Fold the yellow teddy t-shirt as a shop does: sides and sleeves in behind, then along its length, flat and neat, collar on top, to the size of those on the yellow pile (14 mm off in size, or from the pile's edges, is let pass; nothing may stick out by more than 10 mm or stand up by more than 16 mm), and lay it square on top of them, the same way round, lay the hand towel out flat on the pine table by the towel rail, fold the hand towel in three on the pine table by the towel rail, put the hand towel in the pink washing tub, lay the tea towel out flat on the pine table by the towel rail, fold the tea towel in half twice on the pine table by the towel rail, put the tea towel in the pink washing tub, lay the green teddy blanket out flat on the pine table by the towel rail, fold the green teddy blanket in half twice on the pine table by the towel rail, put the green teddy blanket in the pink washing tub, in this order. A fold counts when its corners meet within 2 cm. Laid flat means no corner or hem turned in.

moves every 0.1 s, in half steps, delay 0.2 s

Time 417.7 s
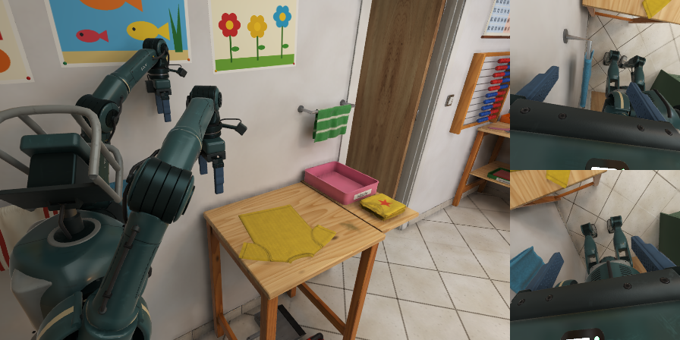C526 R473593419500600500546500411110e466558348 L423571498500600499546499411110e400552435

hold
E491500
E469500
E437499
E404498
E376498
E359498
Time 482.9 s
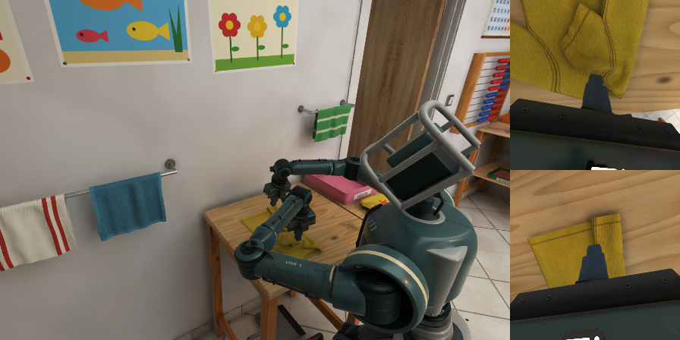C526 R525677526485595525586500551000e608629521 L543681470507598520594487533000e500641397

R558508428480494501500 L457514473509484482500
R555510415478494502500e544508510 L463518476509482482500
R553508413478494502500e543506509 L461518477509482482500
R555508412477494503500e548510508 L462518475509482482500
R552510412478496505500 L464520478507484484500
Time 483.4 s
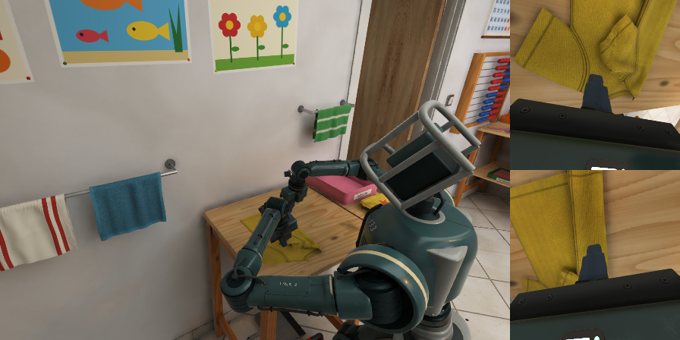C526 R541678512483598511582508556000e622631525 L530683462519594529585469542000e494647378

R536516407486498501500 L477518488505490491500
R516526402494498499500 L493520495
R505530401 L499520498
R504528407 L500520500500500500500
R505526442 L500516500
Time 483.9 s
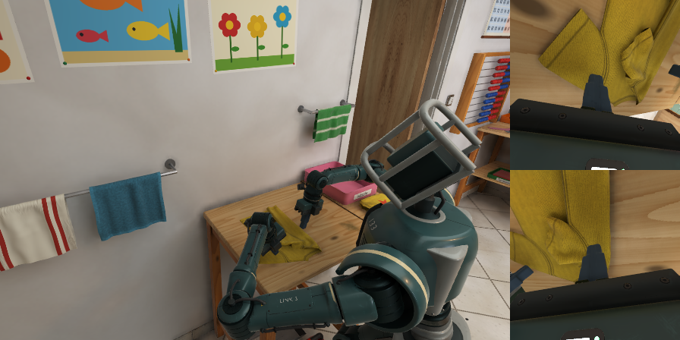C526 R551682487481598497580517558000e627635526 L523688458525589537576458549000e494651365

R502528480 L500514500
R500528500 L501512502
R498524501 L500510500
R500514500
R500506500
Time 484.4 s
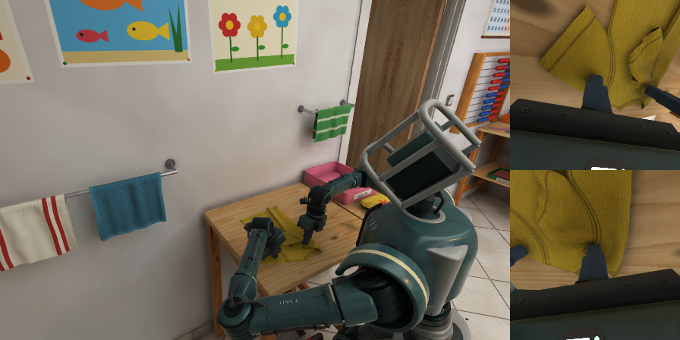C526 R552689474481598497580517558000e621640524 L523692458525589537576458549000e494653365

hold
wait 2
R500502503
R505502506
R509502508
R515502509
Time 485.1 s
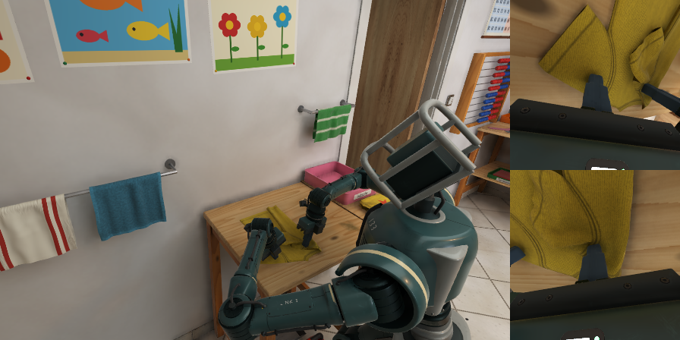C526 R552691475481598497580517558000e621641524 L523692458526589537576458549000e494653365

R515502509
R515502509e517492505
R515502509
R514502512
R513502510
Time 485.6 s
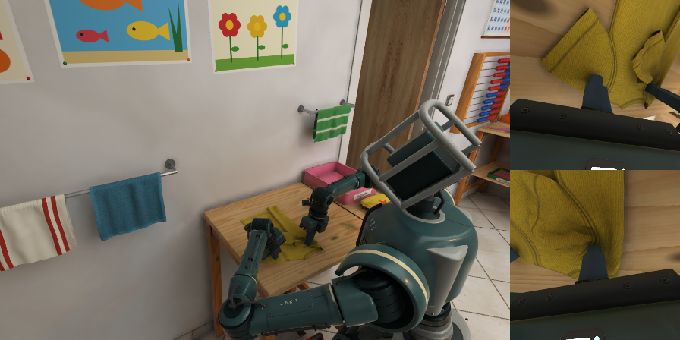C526 R555691477481598497580518558000e625640525 L523692458526589537576458549000e494653365

R515502509
R515502509
hold
hold
hold
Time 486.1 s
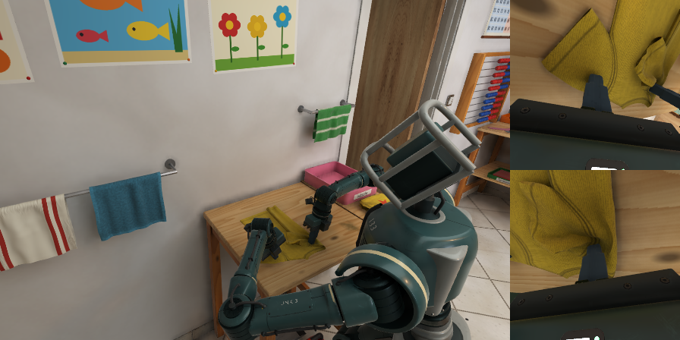C526 R559691479481598497580518558000e630639526 L523692458526589537576458549000e494653365

hold
R507502505
R513502507
R516502507
R515502506
R515502509
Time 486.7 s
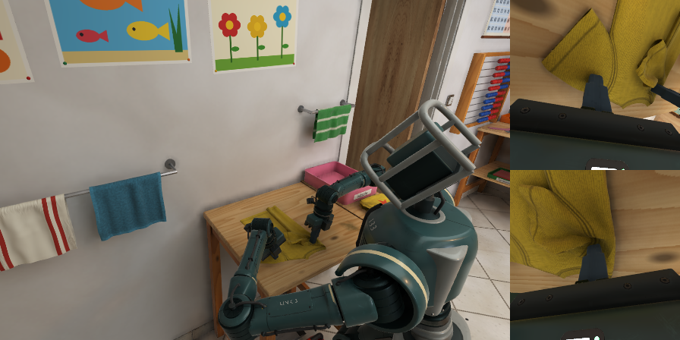C526 R561691480481598497580518558000e633639526 L523692458526589537576458549000e494653365

R515502509
R516502507
R516502507
R516502507
R516500507
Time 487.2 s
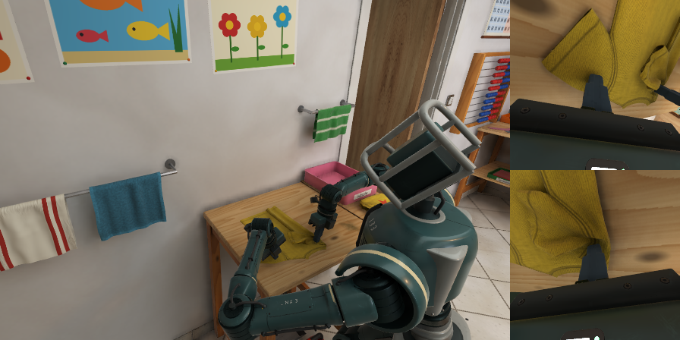C526 R565691482481598497580518558000e638639526 L523692458526589537576458549000e494653365

R515500506
R513498507
R508488507
R502478506
R500472503
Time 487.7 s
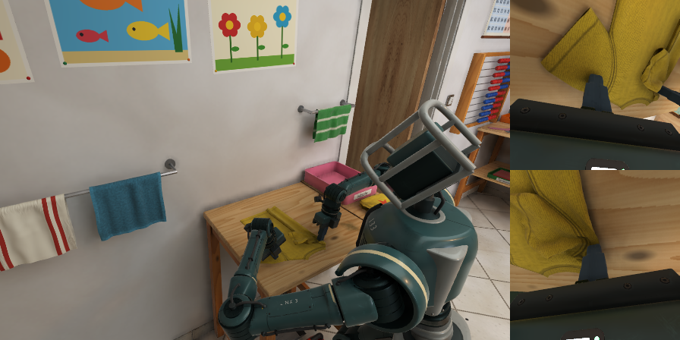C526 R569691484481598497580517558000e643638526 L523692458526589537576458549000e494653365

R499472508
R496470534
R495468563
R494466579
R496466581
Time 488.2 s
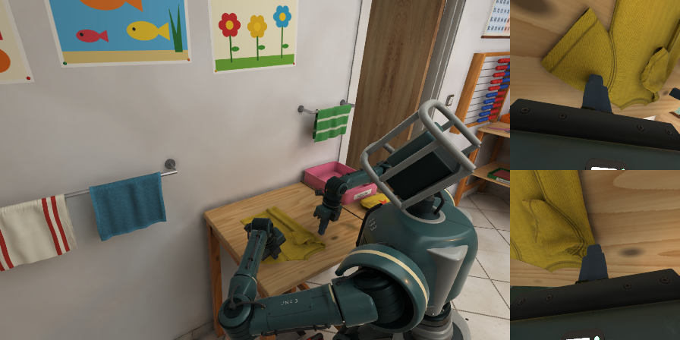C526 R569684488481598497580517558000e645635526 L523692458526589537576458549000e494653365

R494466579499500498500
R495468573
R496482547500500500500
R498494517
hold
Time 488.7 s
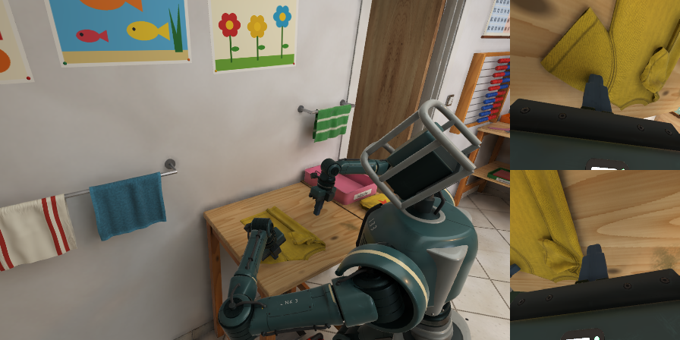C526 R568675509481598496580517558000e651631526 L523692458526589537576458549000e494653365

hold
hold
R499506473495504509500 L503490503499502493500
R496514447490506516500e522504495 L502478506497504487500
R496518434487506518500e527504496 L503470507497506484500
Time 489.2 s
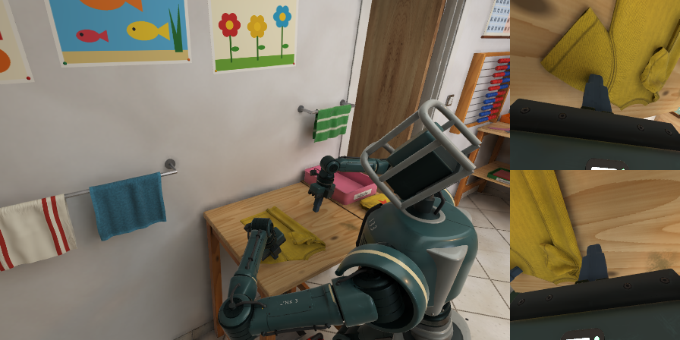C526 R568674510480598496580518557000e652631526 L523692458526589537576457549000e494653365

R494518435487506518500 L507470512499506486500
R493518437487504518500 L524476532e500490538
R493518437488502517500 L540478555
R493522437490500516500 L550482565
R491524441491500515500 L549484564500500500500
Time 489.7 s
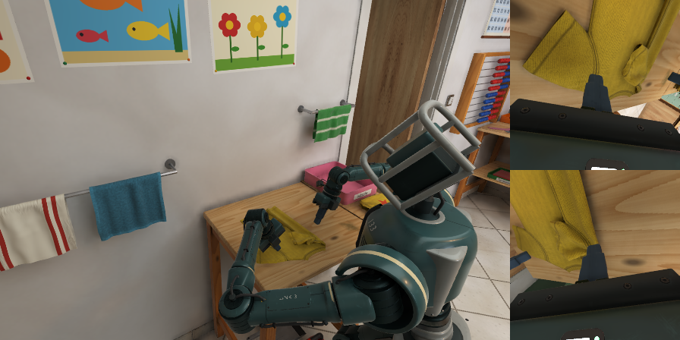C526 R566679493464592487578538550000e657633525 L526685463537586535573450547000e494652370

R494524461493500511500 L546494550
R499526486 L546506538
R500526497 L545512533
R499526498 L542512530
R499522498 L525508518
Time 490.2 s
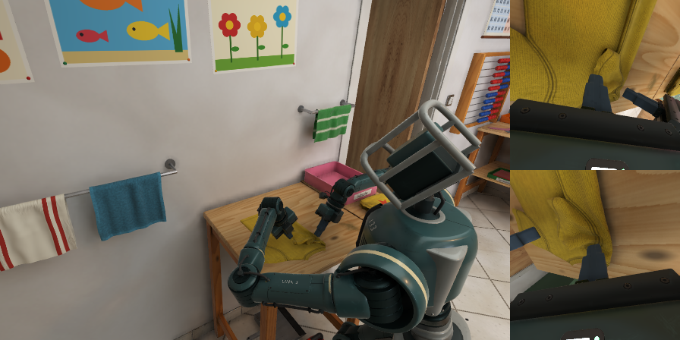C526 R565686483456588482574547548000e658636524 L539684477537586534573450547000e498651387

R500516500 L509506505
R500514500 L500506500
R500514500 L500508500
L500510500
L500514500
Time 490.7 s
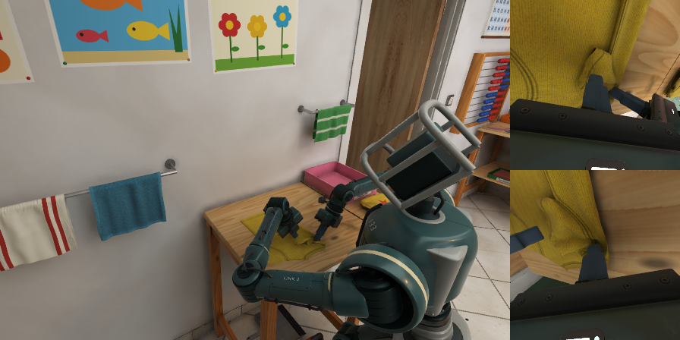C526 R565691483456588482574547548000e657639524 L544686481537586535573450547000e501652392

L498516501
L500516500
L500516500
L499516498
L493510498
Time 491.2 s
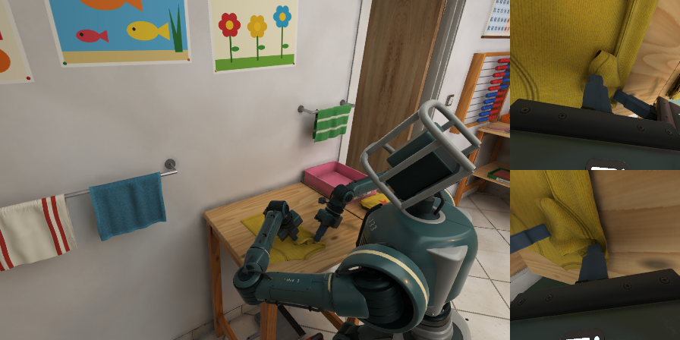C526 R564691483455588482574548548000e657639524 L544690481537586535573450547000e502654391

L491504495
L489500493
L488500492
L487500493
L487500493
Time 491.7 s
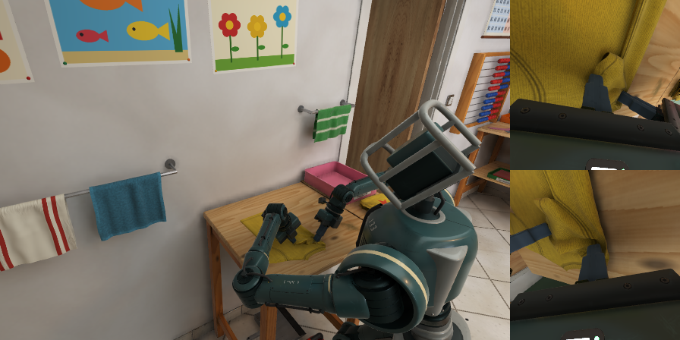C526 R564691483455588482574548548000e657639524 L542691479537586535573450547000e501655390

L489500493
L489500493
L489500493
L489500493
L493500495
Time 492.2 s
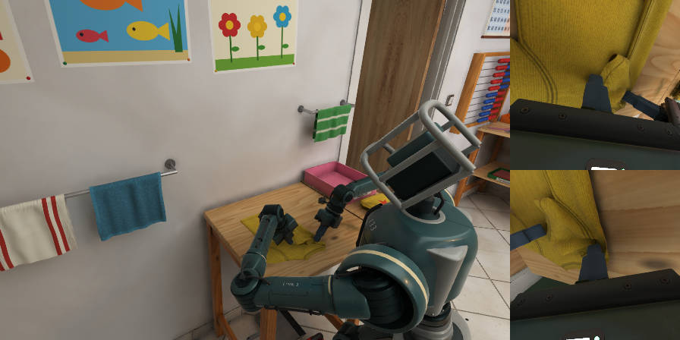C526 R564691483455588482574548548000e657639524 L539691477537586535573450547000e500655387

hold
hold
L503490503500500497500
L505480503503500495500e496488501
L508474504503500495500e494486499
L511476504503500495500e498494501
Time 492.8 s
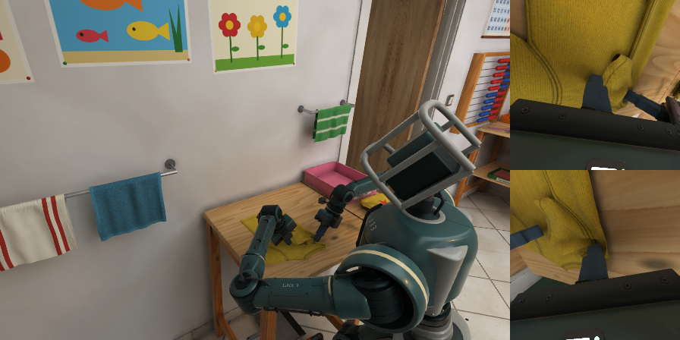C526 R564691483455588482574548548000e657639524 L538690477538586535572449547000e499654386

L520484509
L533496512
L538500516
L535502515
L523508510
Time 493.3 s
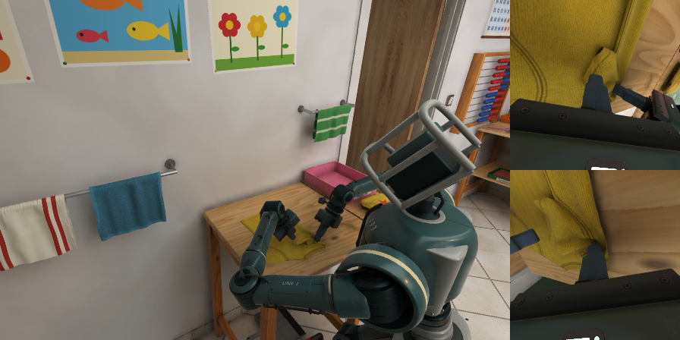C526 R564691483455588482574548548000e657639524 L543686478541584537571446546000e500653388

L507516502
L500518500
L500520500
L500520500
L497518500
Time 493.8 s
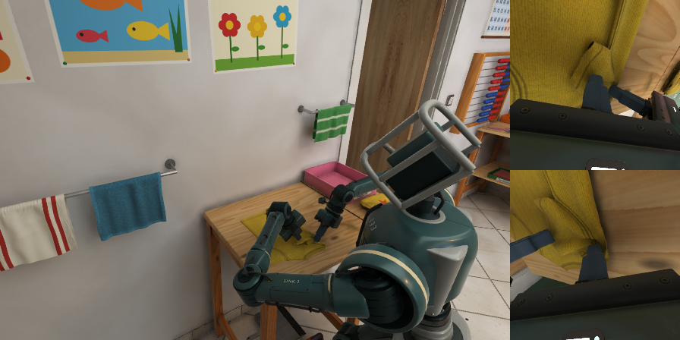C526 R564691483455588482574548548000e657639524 L547688480541584537571446546000e502655391

L493510498
L491504495
L488502494
L487502493
L487502493
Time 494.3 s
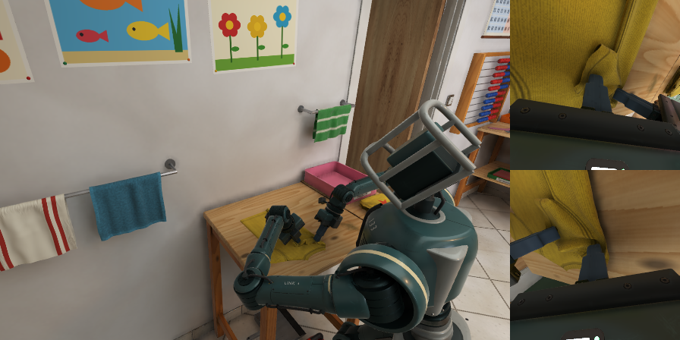C526 R565691483455588482574548548000e657639524 L547692480541584537571446545000e502657389

L488502494
L488502494
L487502493
L487502493
L488502494
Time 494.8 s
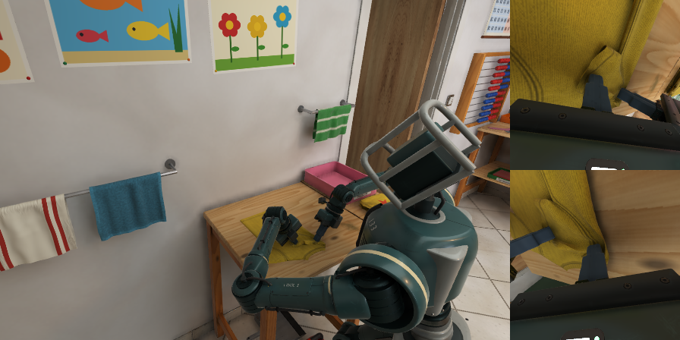C526 R564691483455588482574548548000e657639524 L544692478541584537570446545000e501657387

hold
hold
hold
R500492500498500501500
R498480501497500505500
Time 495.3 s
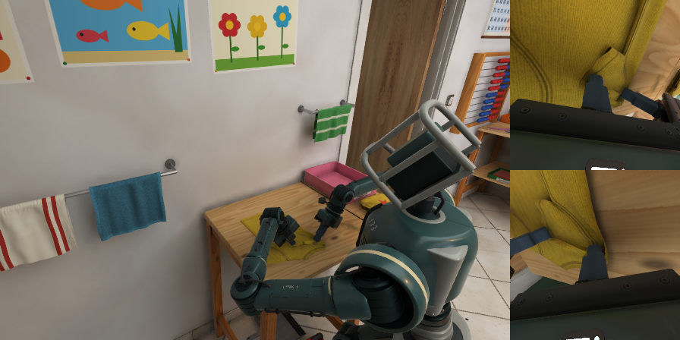C526 R564691483455588482574548548000e657639524 L541692477541583537570445545000e500657385

R497472503495500507500
R494472502495500507500
R479482499497500505500
R463494499
R455500498
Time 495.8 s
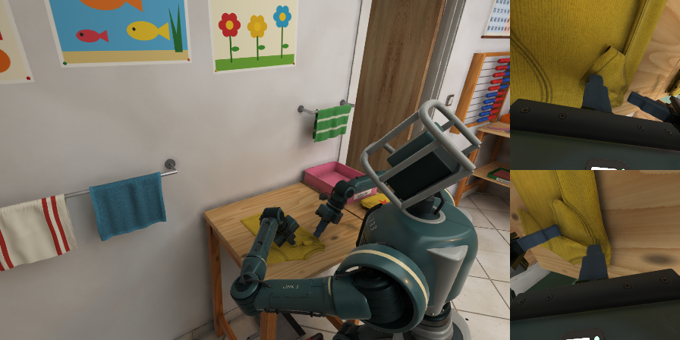C526 R563685483451585479571553546000e660637524 L541692477541584537570446546000e500657385

R458502498
R476512499
R493522501 L500502500
R500526500
R502524499
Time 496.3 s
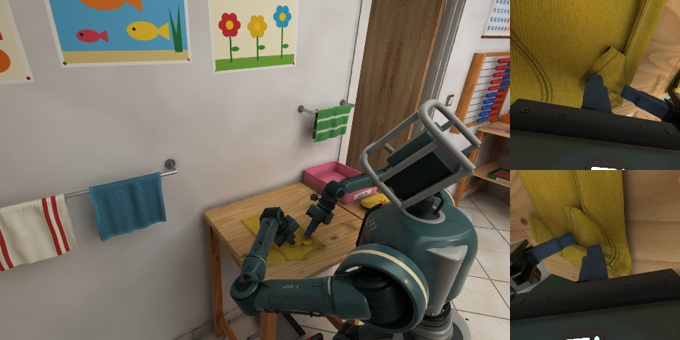C526 R554686482451584478571553546000e650640525 L541692477541584537570446546000e500657386

R502516496
R504506492
R507502489
R507502489
R507502489
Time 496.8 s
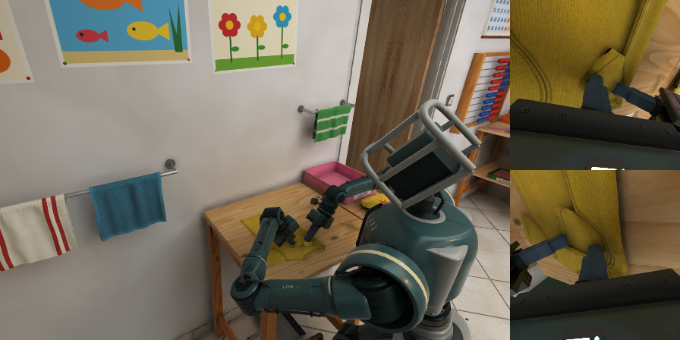C526 R555690481451584478571553546000e650642525 L541692477541584537571446546000e500657385

R508504488
R508504488
R508502488e498492501
R508502488e498494501
R508500491
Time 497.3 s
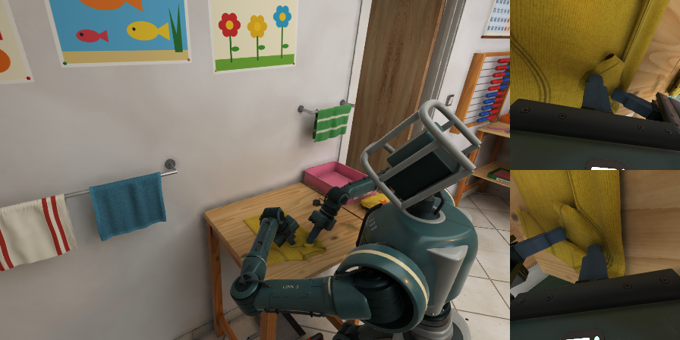C526 R557690479450584478571554546000e651642525 L541692477541584537570446545000e500657385

R506490495
R506476501
R503468503
R501470504
R501482502
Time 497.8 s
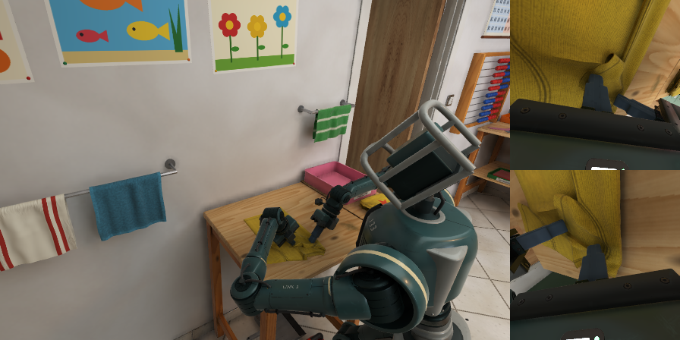C526 R558687477451584478571553546000e651640525 L541692477541584537570446545000e500657385

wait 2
R498500501
L500500500
R502500499502500499500 L497490500498500501500
R502502496503500497500 L496476498497500505500
R502502493503500495500 L497468500497500505500
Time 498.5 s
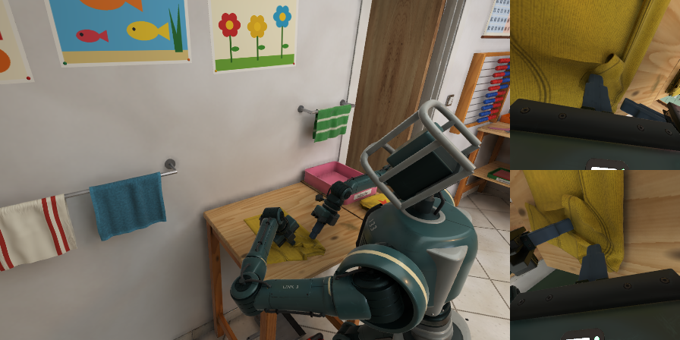C526 R559684478451584478571553546000e652639525 L541692477541584537571446546000e500657385

R502502493503500495500 L496470495497500505500
R501504492504500492500 L488484479495500509500
R498506488507500489500 L477496462492500512500
R498506488508500488500 L472504453490500513500
R498506488510500487500 L471504451492500512500e484480467
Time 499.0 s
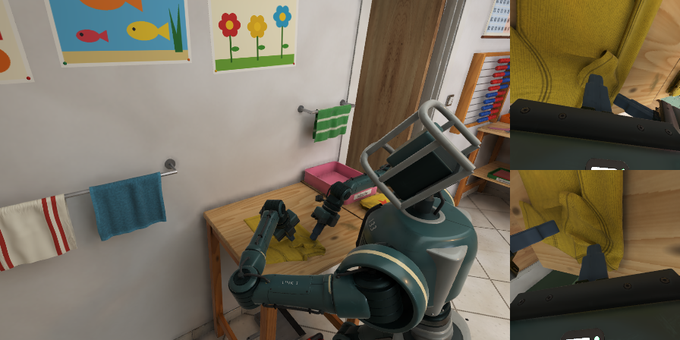C526 R559684476455587481573549548000e648639526 L540685475536587534573451548000e498652386

R498506488510500487500 L473504450493500513500
R498506488508500488500 L475506453492500512500
R499516493 L485514471493500508500
R499524498 L495522491
R501524502 L500524500
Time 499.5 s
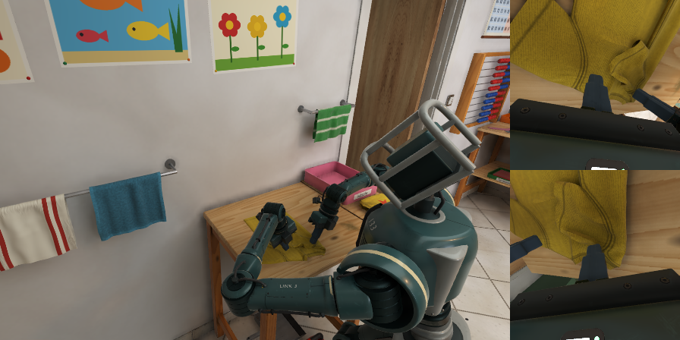C526 R559686472465593488578536551000e636639526 L532687462525593527578464551000e495648378

R500516500 L498518501
R500512500 L500516500
R500510500 L500514500
L497508500
R500506500500500497500 L493504498
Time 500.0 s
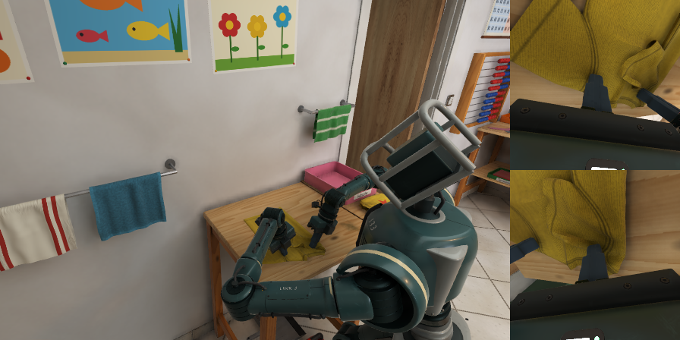C526 R558691472466593488579535551000e636642526 L532692461524594526579466551000e495650377

L490502498
L489502496
R500506500500500500500 L489502496
L492502496
L492502496
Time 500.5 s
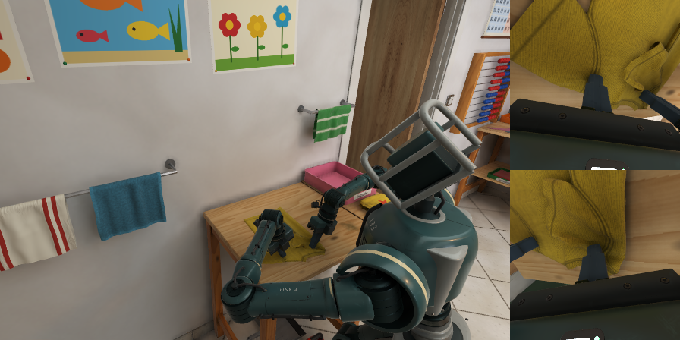C526 R558691472467594489579534551000e636642526 L530693460524594526579466551000e495650375

L490502498
hold
hold
hold
hold
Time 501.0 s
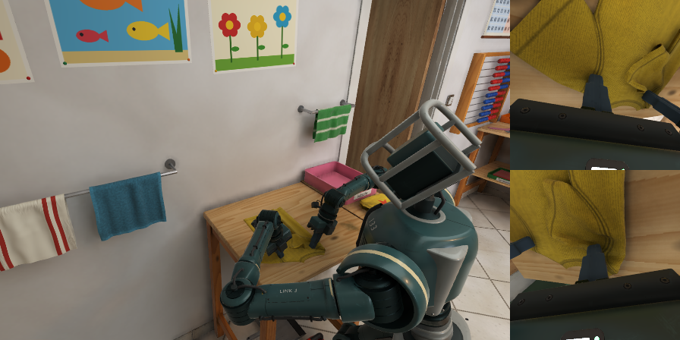C526 R558691472466594489579534551000e636642526 L528693459524594526579466551000e495650374

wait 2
R500492500
R500476503
R498466504
R496464508
R482470538509494498500
R465478572517488496500e491470505
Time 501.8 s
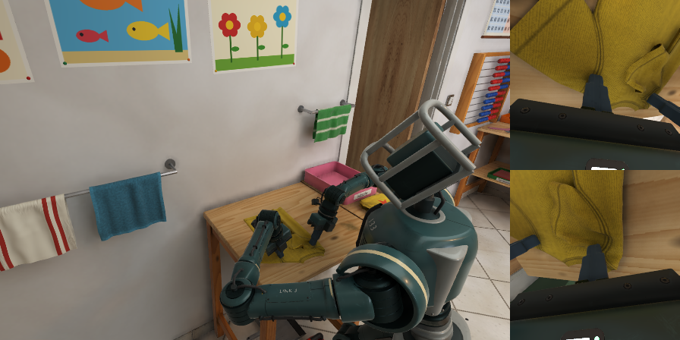C526 R558687473467594489579534551000e635640526 L528693459524594526579466551000e495650374

R457480586520486497500
R456480589522486498500
R458480588522486498500
R454482583522488498500
R439496562520490499500
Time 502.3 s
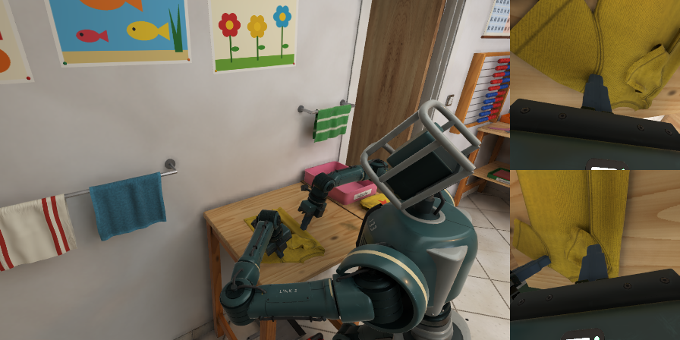C526 R550680490469595499574525562000e633634527 L528693459524594526579466551000e494650374

R425512540518490501500
R417518528517490502500
R416518524517490502500e432498483
R416518524517492502500
R416518524517492502500
